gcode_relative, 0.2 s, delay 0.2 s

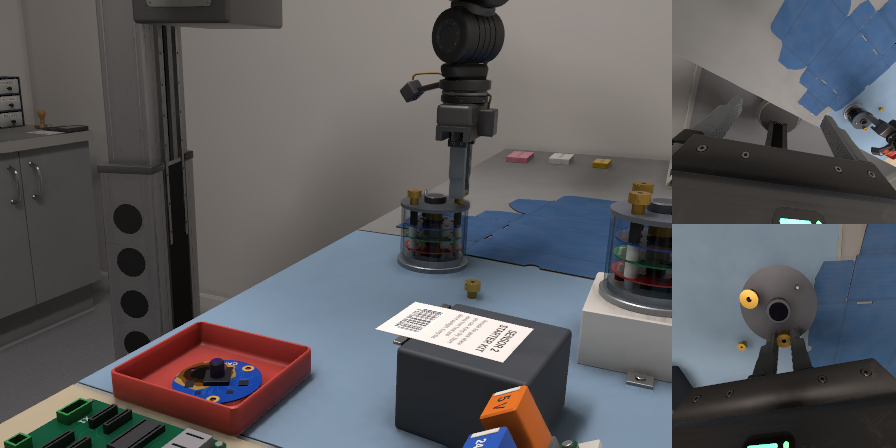R 524 -345 937, 0 0 -100, 24 97 0, 18. L 626 91 1248, 0 0 -100, 0 -100 0, 110. Base. Camera 515 -1281 1130, -17 95 -26, 98 18 1

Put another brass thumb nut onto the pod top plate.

T1 G91 G1 X-0.2 Y-0.2 Z0.5 A0.0 B0.0 C23.2 S32.8
